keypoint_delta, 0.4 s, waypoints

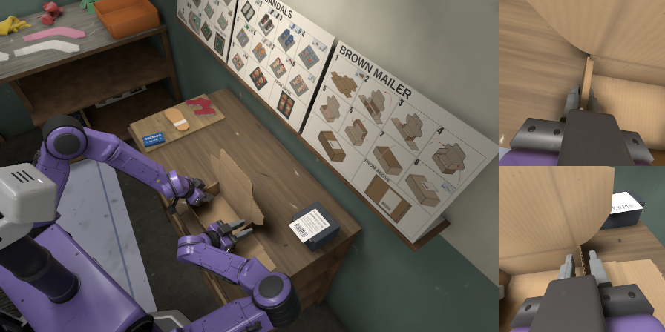R -28 1001 536, 73 40 55, 60 1 -80, 30. L -168 1039 691, 43 83 35, 58 4 -82, 14. Base. Camera 1884, -1 78 62, 100 1 0

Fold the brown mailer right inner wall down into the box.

R525415470450582466442586475 L504512498495500509500499501 B500500500
